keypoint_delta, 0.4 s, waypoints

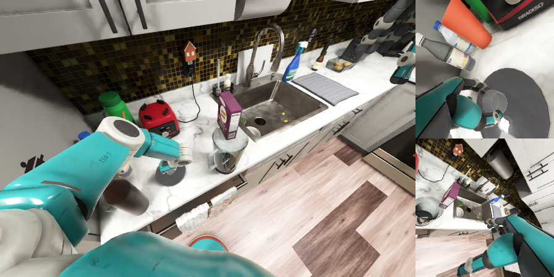R 182 60 157, 0 100 0, 29 0 96, 63, tips 10 -8 81, 14 69 82, 3 70 83, -8 70 80, -19 69 68. L -159 525 262, 0 100 0, 99 0 -12, 29, tips 10 -11 82, 16 -50 83, 4 -50 83, -7 -26 41, -14 -26 36. Camera 561, 0 78 63, 100 0 0

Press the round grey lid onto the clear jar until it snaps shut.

R499500500500499500500499500 L521430505484500494518501506t501487497i499505499m500507498r500500499l500500498
